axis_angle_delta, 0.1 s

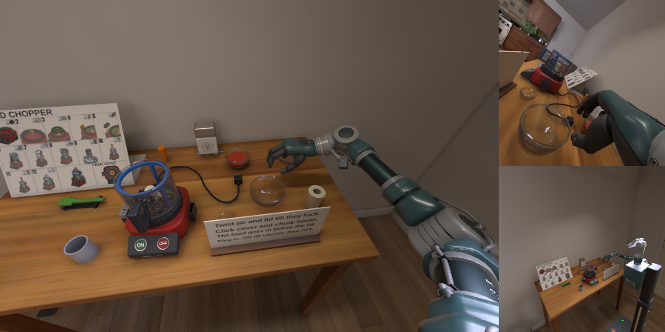R 600 -179 118, 9 55 -83, 22 80 56, 36, tips 15 21 124, 23 72 126, 6 72 125, -10 40 66, -21 39 59. Base. Camera 136 -17 556, 74 -11 -67, -15 -99 0

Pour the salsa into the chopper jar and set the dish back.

position: 3.1 3.9 -0.1; rotation: -0.01 -0.08 -1.00 17.1; gripper: 3.6; thumb: 0.0 0.0 0.0; index: 0.0 0.1 0.0; middle: 0.0 0.1 0.0; ring: 0.0 0.0 0.0; little: 0.0 0.0 0.0
base: 0.0 0.0 0.0
